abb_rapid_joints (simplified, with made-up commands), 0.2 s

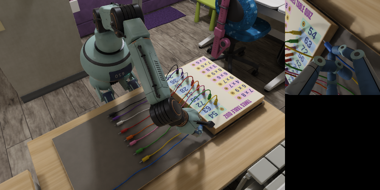R joints 11 49 60 43 74 59, 616 30 69, 1 63 -78, 4 -78 -63, 14, tips 0 29 102, 8 2 145, -8 2 145. Torso joints 120. Base. Camera 948 -387 780, -61 34 -72, 54 84 -7
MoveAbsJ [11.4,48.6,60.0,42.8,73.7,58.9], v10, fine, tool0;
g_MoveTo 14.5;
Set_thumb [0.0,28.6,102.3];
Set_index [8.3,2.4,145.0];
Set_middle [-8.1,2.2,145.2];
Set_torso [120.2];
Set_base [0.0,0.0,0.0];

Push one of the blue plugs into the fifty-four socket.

MoveAbsJ [6.0,40.6,65.5,29.6,65.3,67.4], v300, fine, tool0;
g_MoveTo 0.0;
Set_thumb [0.0,28.4,101.9];
Set_index [-3.0,1.7,139.6];
Set_middle [3.7,1.5,139.7];
Set_base [-0.1,-0.1,0.0];
